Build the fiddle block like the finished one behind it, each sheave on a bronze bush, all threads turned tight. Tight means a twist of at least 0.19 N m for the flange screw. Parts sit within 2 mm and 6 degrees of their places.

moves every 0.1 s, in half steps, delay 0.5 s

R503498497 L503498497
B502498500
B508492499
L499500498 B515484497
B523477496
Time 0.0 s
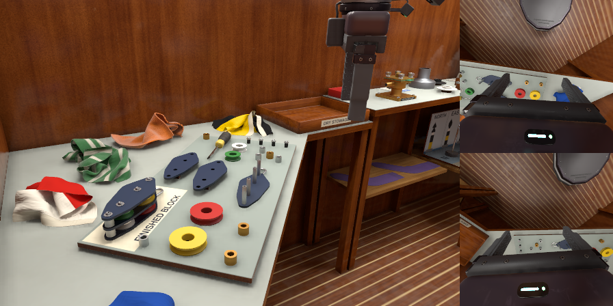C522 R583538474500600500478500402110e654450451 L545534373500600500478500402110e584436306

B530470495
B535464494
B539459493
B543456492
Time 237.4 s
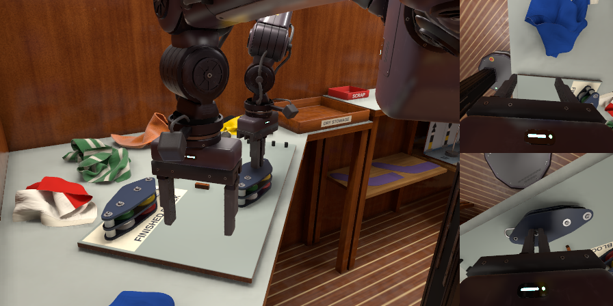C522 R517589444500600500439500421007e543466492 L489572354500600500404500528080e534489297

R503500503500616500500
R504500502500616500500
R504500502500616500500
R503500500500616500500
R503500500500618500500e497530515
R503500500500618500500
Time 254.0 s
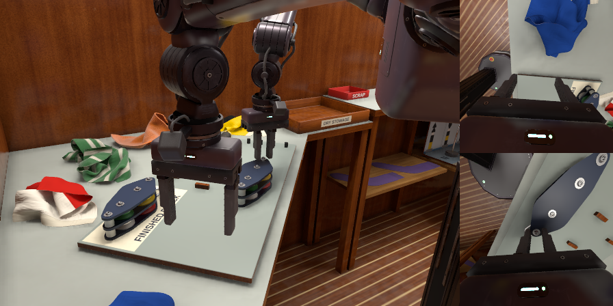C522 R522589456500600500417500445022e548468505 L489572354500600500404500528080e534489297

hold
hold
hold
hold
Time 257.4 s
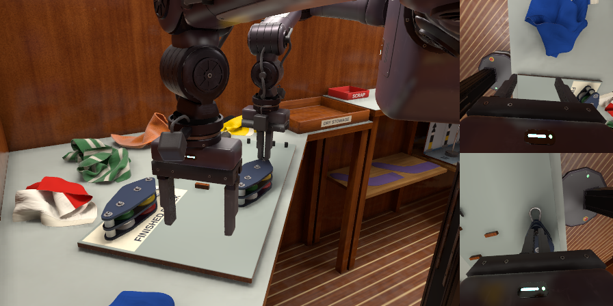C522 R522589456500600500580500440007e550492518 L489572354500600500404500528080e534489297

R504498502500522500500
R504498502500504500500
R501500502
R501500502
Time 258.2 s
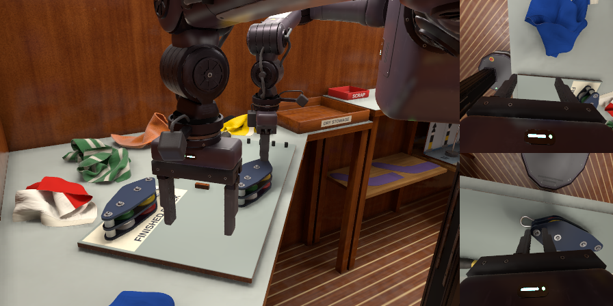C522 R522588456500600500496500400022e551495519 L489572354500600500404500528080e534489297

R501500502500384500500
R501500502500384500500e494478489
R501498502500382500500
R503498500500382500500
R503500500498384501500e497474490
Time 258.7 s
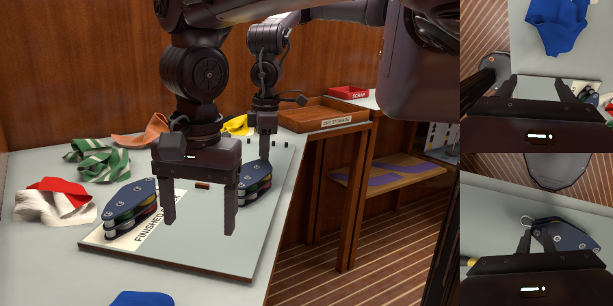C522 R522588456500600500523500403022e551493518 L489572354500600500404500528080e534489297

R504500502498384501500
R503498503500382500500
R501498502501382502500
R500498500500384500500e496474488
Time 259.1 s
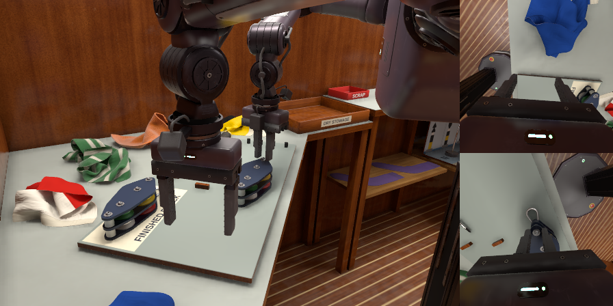C522 R522588456500600500590500457022e550488517 L489572354500600500404500528080e534489297

R504500502500384500500
R503498500500382500500e497472487
R503498500500382500500
R501498502500384500500e497472484
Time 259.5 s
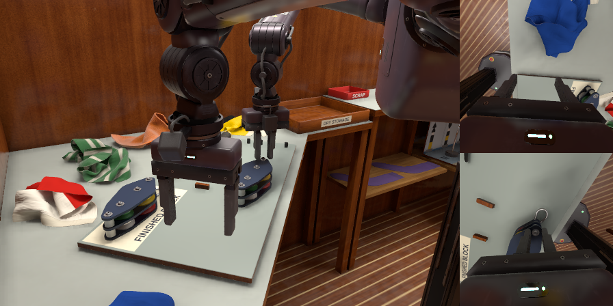C522 R522588456500600500590500544022e549483515 L489572354500600500404500528080e534489297

R501500502498384501500
R503500500498382501500e498472478
R504498502500382500500e497482484
R501498502500384500500e498494494
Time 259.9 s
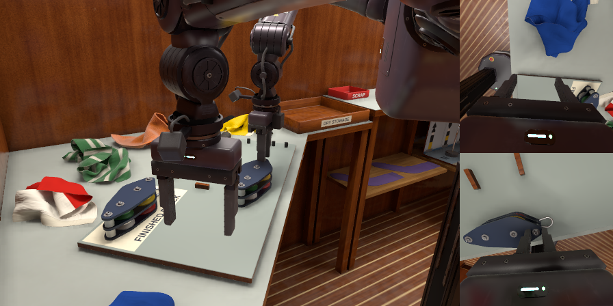C522 R522588456500600500511500599022e549477511 L489572354500600500404500528080e534489297

R501500502500384500500e497502500
R501500502500384500500e497500497
R501498502500382500500e500502500
R501498502500382500500e500500500
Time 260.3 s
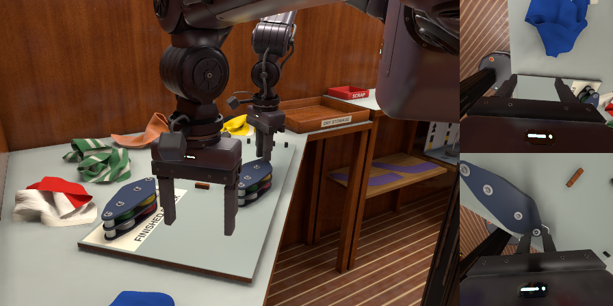C522 R522589456500600500438500578022e548471508 L489572354500600500404500528080e534489297

R503498500500384500500
R503498500500384500500
R503500500500392500478
R501500502500432500500
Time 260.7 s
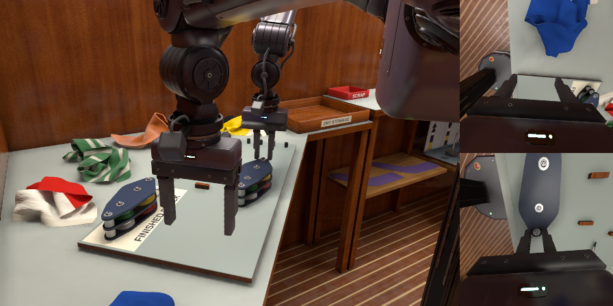C522 R522588456500600500401500489022e548471507 L489572354500600500404500528080e534489297

R503500503500476500500
hold
hold
hold
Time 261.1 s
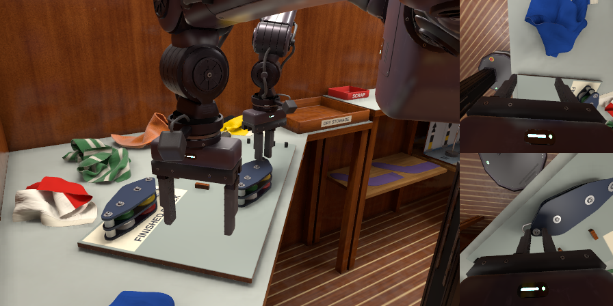C522 R522588456500600500437500423022e548467504 L489572354500600500404500528080e534489297

hold
hold
R503498500500550500500
R503498500500600500500
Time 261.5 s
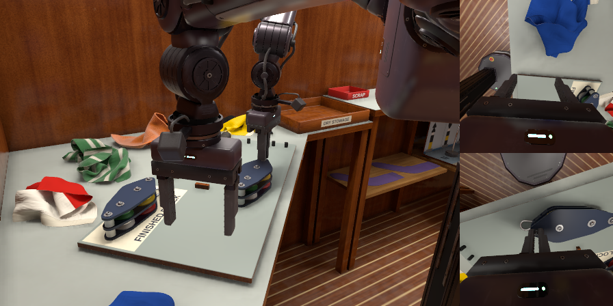C522 R522589456500600500454500411007e548467504 L489572354500600500404500528080e534489297

R503498500498616501500e501524520
R501498502498616501500
R501498502500616500500
R501498502500618500500
R501498502500618500500
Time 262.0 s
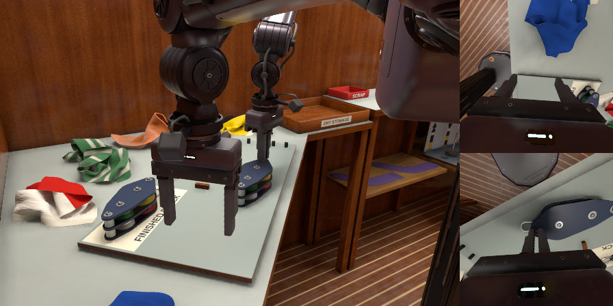C522 R522589456500600500424500435007e548470506 L489572354500600500404500528080e534489297

R503498500500618500500
R503498500500618500500e500524510
R503498500498616501500
R503498500501616502500
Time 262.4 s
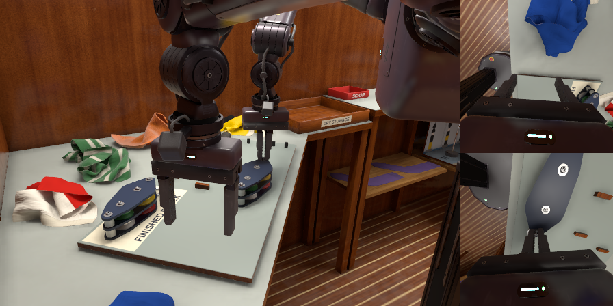C522 R522589456500600500402500518007e548476511 L489572354500600500404500528080e534489297

R503498500500616500500
R503498500500616500500e501522507
R501498502500618500500
R501498502500618500500
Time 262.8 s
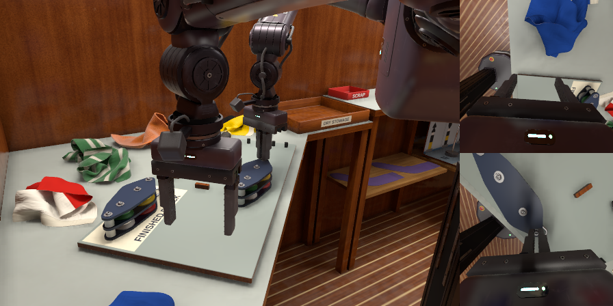C522 R522589456500600500453500588007e549482514 L489572354500600500404500528080e534489297

R503498500500618500500e501518504
R503498500500618500500
R504498502500616500500
R504498502500618500500e500502500
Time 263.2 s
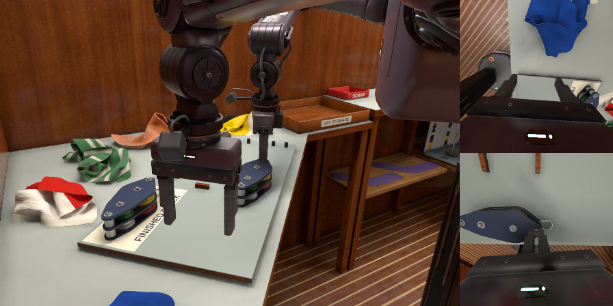C522 R522589456500600500539500592007e550487516 L489572354500600500404500528080e534489297

R503498500500618500500
R503498500500616500500e497504497
R503498500500616500500e497492497
R501498502500618500500
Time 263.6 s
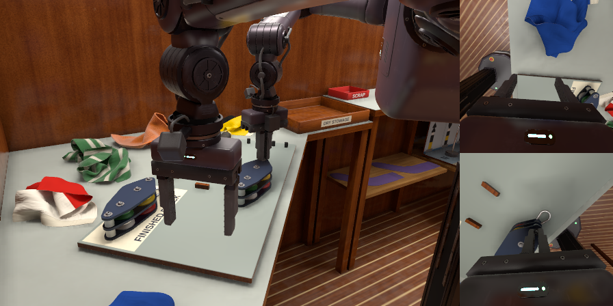C522 R522589456500600500596500527007e550492518 L489572354500600500404500528080e534489297

R503498500500618500500e502514506
R503498500500616500500
R503498500500608500515
R503498500500568500500
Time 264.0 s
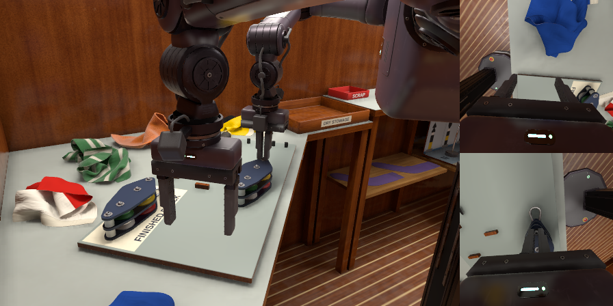C522 R522589456500600500574500432007e550491518 L489572354500600500404500528080e534489297

hold
hold
R501498502498500501500
R503498503
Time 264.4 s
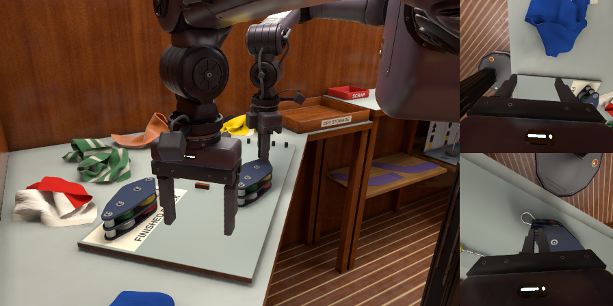C522 R522589456500600500507500400007e551496519 L489572354500600500404500528080e534489297

R503498503500500500500e499494498
Re496492495
R503500500
hold
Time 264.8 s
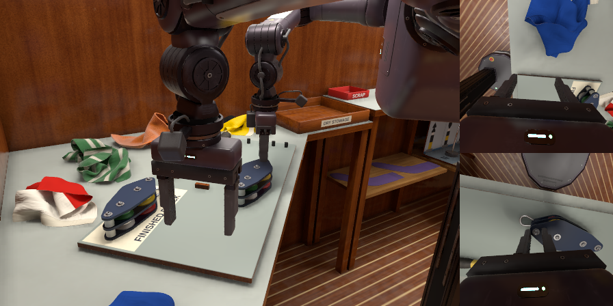C522 R522588456500600500497500400022e551496519 L489572354500600500404500528080e534489297

hold
R503498500500450500500e493468488
R503498500500400500500
R501498502500384500500e495468491
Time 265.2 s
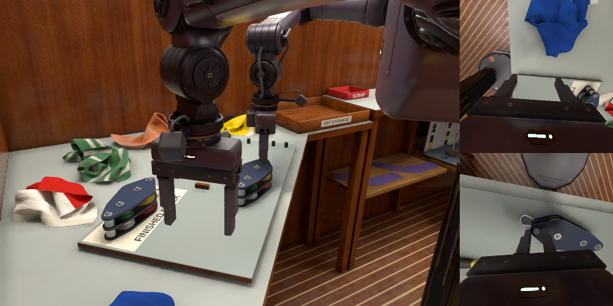C522 R522588456500600500497500400022e551495519 L489572354500600500404500528080e534489297

R503500503500384500500
R504498502500384500500e497476493
R503498500498382501500
R501500502498382501500
R503500500500384500500
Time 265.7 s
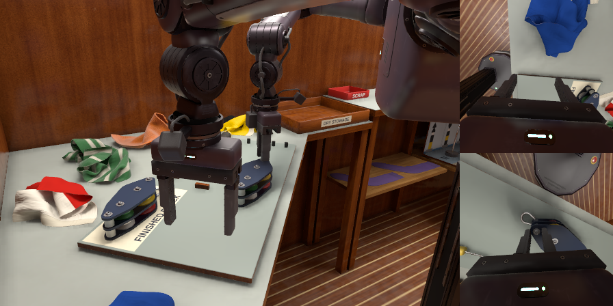C522 R522588456500600500544500410022e550489517 L489572354500600500404500528080e534489297

R503498500501384502500
R504498502501382502500
R503498500500382500500e496474485
R501498502500384500500
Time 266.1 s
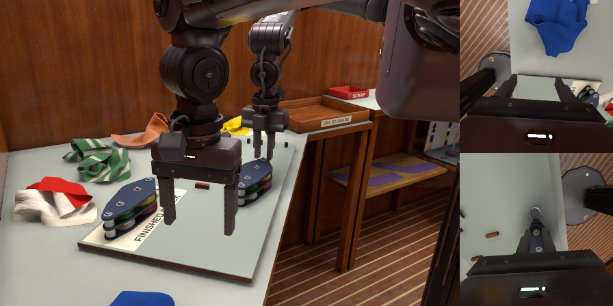C522 R522589456500600500599500489022e550484516 L489572354500600500404500528080e534489297

R501498502500384500500e497472484
R503500500500382500500
R503500500500382500500e498472481
R504498502500384500500
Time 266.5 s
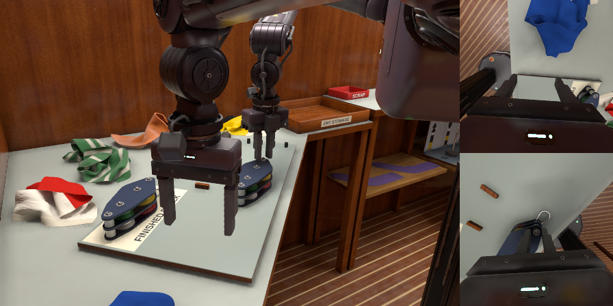C522 R522588456500600500578500562022e549480513 L489572354500600500404500528080e534489297

R504498502500384500500
R503500500500382500500e498502501
R501500502500382500500
R503500503500384500500e500504503
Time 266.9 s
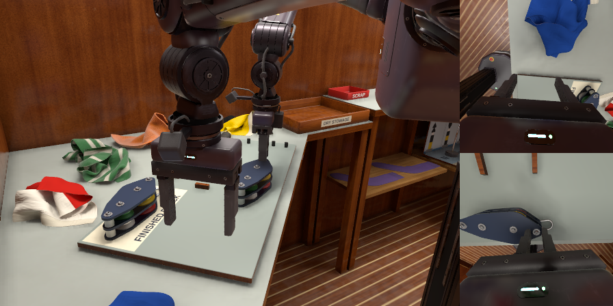C522 R522589456500600500500500600022e548473509 L489572354500600500404500528080e534489297

R503498500500384500500
R503498500499384498500e500504503
R501498502500382500500
R503500500500382500500
